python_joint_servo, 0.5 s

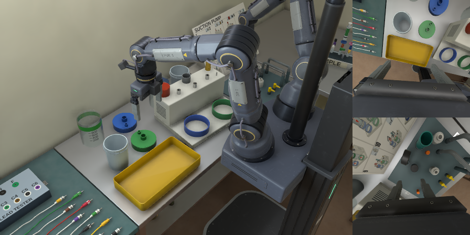R joints -2 31 -21 105 -13 41 43, 439 -315 141, 0 0 -100, -75 -66 0, 50. L joints 23 0 5 104 -20 71 -2, 350 378 317, 0 -1 -100, 17 -99 1, 110. Torso joints 580. Base. Camera -383 999 1121, 52 -54 -66, -72 -70 0
right.servo_j([-0.042, 0.539, -0.369, 1.831, -0.231, 0.720, 0.745])
right.gripper.move(0.050)
left.servo_j([0.405, 0.000, 0.095, 1.809, -0.347, 1.242, -0.040])
left.gripper.move(0.110)
torso.move(0.580)
base.move(0.000, 0.000, 0.000)

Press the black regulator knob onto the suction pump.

right.servo_j([0.102, 0.675, -0.320, 1.825, -0.245, 0.563, 0.552])
left.servo_j([0.405, 0.000, 0.095, 1.809, -0.348, 1.242, -0.039])
